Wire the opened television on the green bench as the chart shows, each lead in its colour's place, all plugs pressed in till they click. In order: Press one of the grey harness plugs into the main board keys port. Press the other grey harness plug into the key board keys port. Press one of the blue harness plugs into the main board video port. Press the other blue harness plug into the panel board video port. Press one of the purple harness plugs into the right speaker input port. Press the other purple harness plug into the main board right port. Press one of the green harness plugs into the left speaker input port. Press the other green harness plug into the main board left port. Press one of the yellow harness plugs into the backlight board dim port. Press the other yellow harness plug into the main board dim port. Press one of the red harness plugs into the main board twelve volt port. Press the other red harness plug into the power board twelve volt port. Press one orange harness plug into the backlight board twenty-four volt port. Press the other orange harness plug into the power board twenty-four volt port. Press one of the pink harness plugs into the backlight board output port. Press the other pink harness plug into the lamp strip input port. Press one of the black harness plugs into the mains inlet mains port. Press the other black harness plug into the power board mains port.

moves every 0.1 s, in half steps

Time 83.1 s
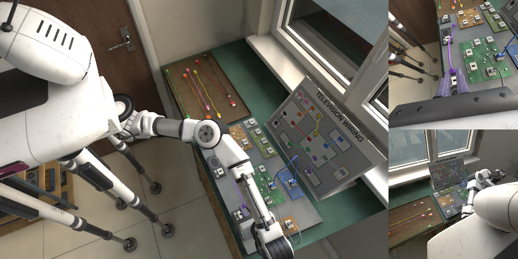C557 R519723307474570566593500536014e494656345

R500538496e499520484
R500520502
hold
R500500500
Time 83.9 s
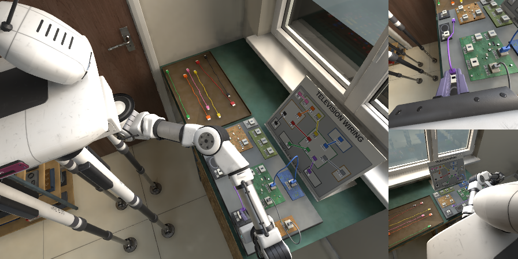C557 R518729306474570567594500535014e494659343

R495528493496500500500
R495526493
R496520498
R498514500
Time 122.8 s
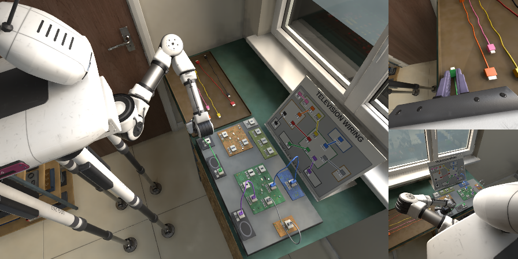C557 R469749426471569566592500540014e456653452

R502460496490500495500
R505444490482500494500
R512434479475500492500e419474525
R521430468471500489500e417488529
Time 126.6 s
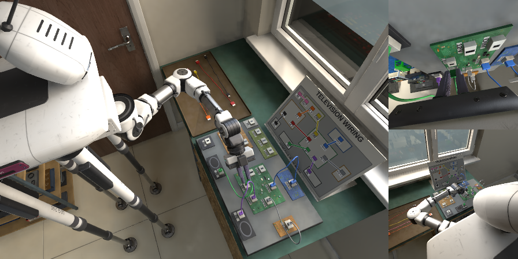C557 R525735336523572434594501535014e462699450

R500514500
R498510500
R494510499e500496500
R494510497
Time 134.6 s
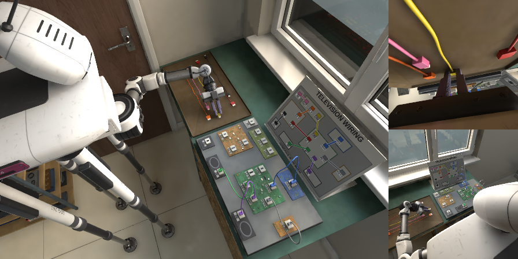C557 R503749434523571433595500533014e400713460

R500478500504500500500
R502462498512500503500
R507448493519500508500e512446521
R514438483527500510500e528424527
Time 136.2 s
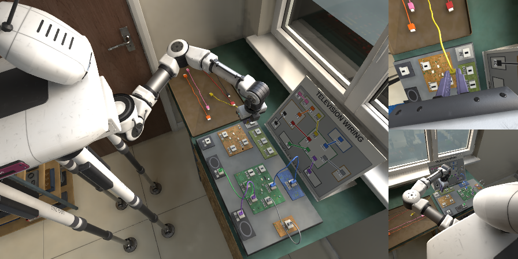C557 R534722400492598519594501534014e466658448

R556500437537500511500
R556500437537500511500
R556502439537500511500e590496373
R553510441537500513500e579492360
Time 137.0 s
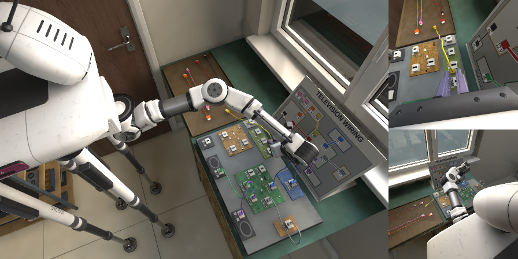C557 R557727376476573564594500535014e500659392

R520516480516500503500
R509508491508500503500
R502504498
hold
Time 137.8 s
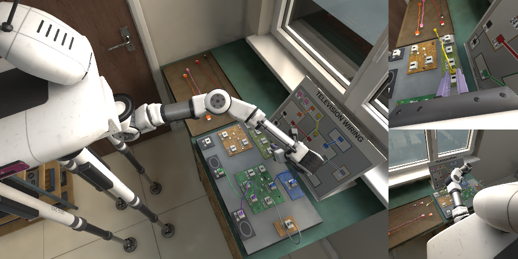C557 R558728374475569568594500535014e502664384

R496512498
R494524497498500500500
R494530497
R494528497498500500500
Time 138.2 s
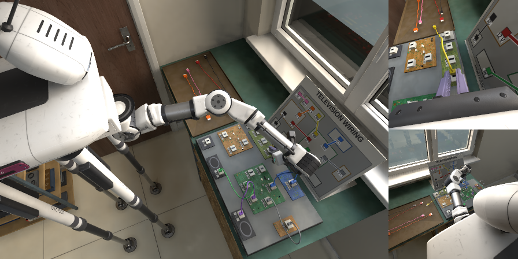C557 R557733373475570567594500535014e502666385

R496522498
R498514500
R500510500
R500510500
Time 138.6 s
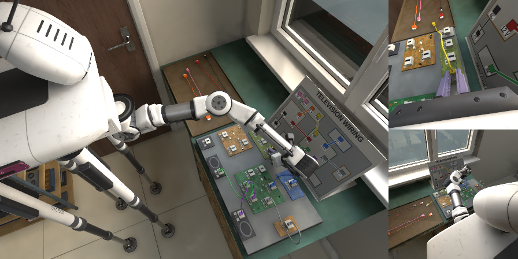C557 R557736373475570567594500535014e502668385

R496510500
R494510499
R502512502
R508514505
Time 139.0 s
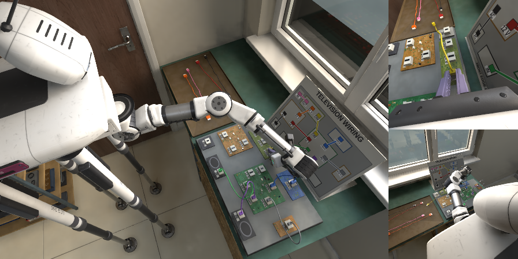C557 R557737373475570567594500535014e503669385

R506516505
R500516502
R498514500
hold
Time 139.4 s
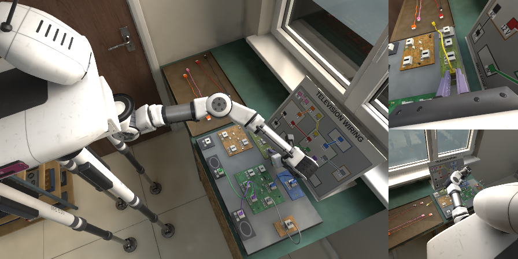C557 R557737373475569568594499535014e503669384

hold
R500516502e500498500
R500518500
R500518500
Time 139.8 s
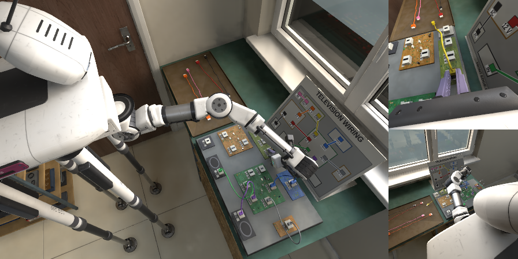C557 R557738373475569568594500535014e503669384

R500518500
hold
hold
R500510500
R500504500496500500513
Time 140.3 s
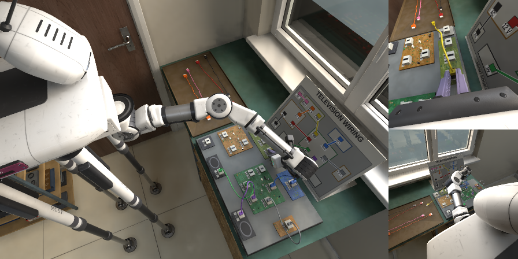C557 R557738373475569568594499535014e503669384

hold
R500502500
hold
hold
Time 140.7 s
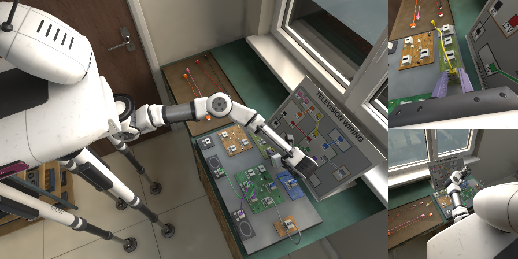C557 R557738373475570567594500535027e503669385

hold
R500492498
R500480498
R500462500
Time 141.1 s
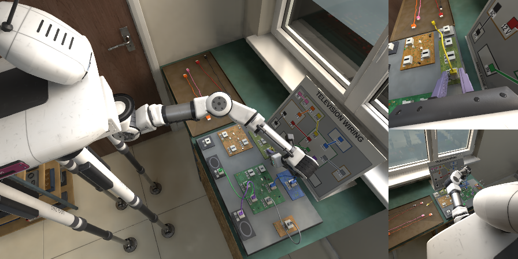C557 R557736373475570567594500535027e502668385

R496450504
R486446519
R475450538500498502500e486454545
R463462559500496502500e478450564
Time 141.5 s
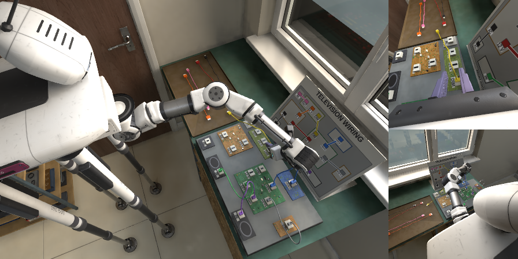C557 R554725377475570567594500535027e500660391

R453476572500496500500e471454580
R449486580e466460583
R447492582500496500500e461466583
R444496583e459470577
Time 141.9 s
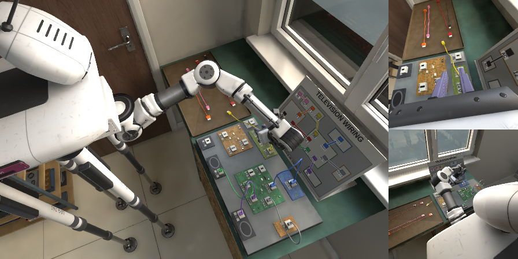C557 R543721393474570566593500538027e493650409

R446500584500496502500e455472572
R447506582e454474566
R449512578500496500500
R453526572500496500500
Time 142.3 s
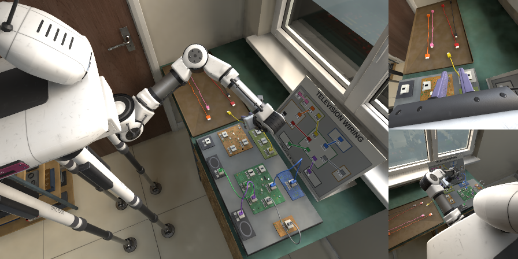C557 R531723411472570565592500540027e483645424

R458540567500496500500
R463552557e477512538
R470556548500498500500e483514529
R477544534
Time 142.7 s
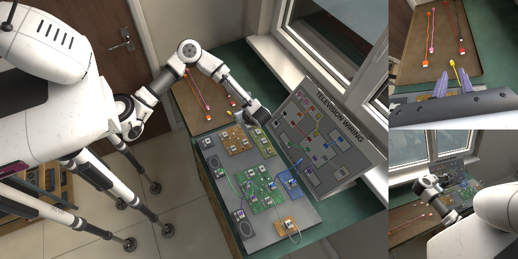C557 R523733424471570565591500542027e477647433

R486530523
R493514509
R498504502500498500500
hold
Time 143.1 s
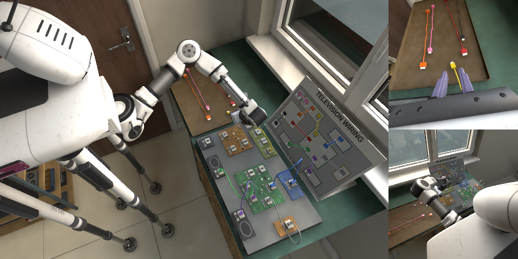C557 R521737427470570565591500542027e476649435

hold
R495508510500496500500
R490518521500490500500
R483532533500484502500
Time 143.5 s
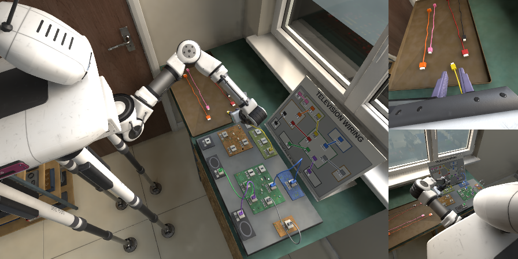C557 R520739429468570563589500546027e476651436

R478540540500480502500
R483540533500482500500e495522514
R488534521500488498500
R495524510
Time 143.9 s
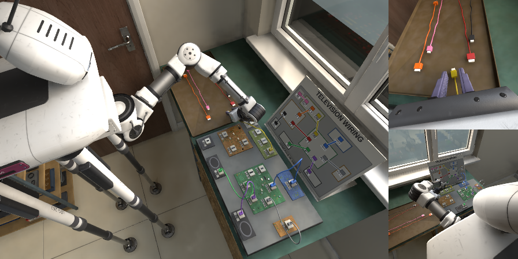C557 R517747436460570559583500556027e475656439

R498516504
hold
hold
hold
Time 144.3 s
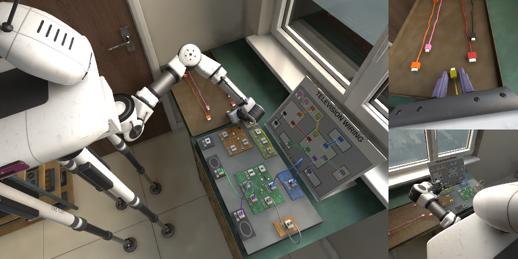C557 R516749436460570559582500557027e475657439

R502500498498502500500
R502500498496502500473
hold
hold
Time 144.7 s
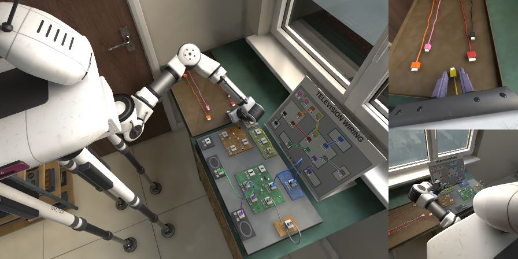C557 R516749436460571558583501556027e475657440

hold
hold
hold
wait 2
R500492500498500498500
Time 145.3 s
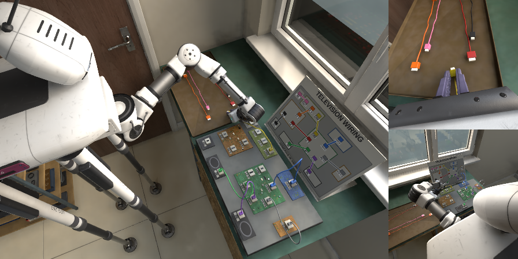C557 R517749436460571558583501556014e475657440

R500480498496500498500
R500462496490502495500
R503448492483502492500
R508438481475504488500
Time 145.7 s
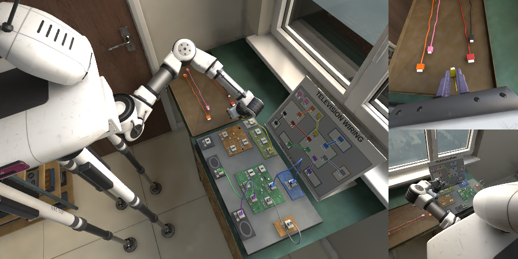C557 R517741435464577553584501555014e469652443

R511434467471504485500e447478533
R514436455469504483500
R517444445467504483500
R522452436467504485500
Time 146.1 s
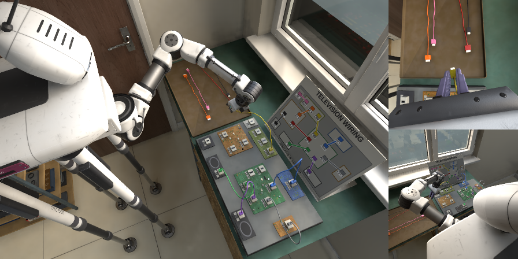C557 R520728425476591535586503551014e459647448

R522462432467504485500e482518519
R524478428465504483500e488544525
R525488424465504483500
R527496420467504483500
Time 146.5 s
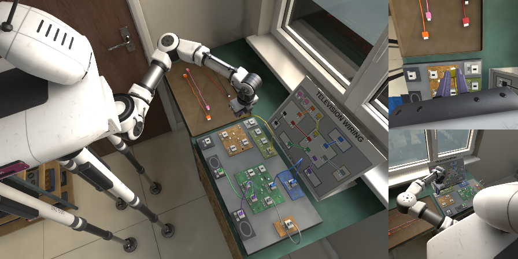C557 R525722410489599511588505548014e457654452

R527500418467504483500e503534508
R527502418467506483500e505536507
R527500418467506483500e505540507
R527500418465504483500e508546505
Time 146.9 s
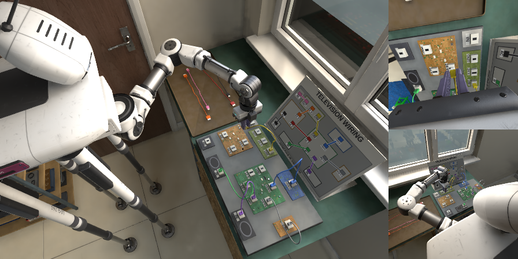C557 R531722392501599488590504543014e459662454

R527500418465504483500e508550505
R527502418465504483500e510556503
R527502418467504483500e512558499
R527504418467504483500e514560495
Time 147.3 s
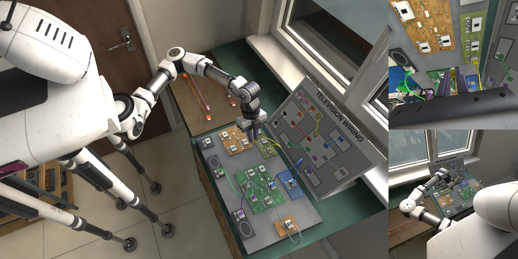C557 R537722374513592463592503539014e461673454

R527508420467506483500e513558493
R525512426469504483500
R522512436473504486500
R516508453479502490500
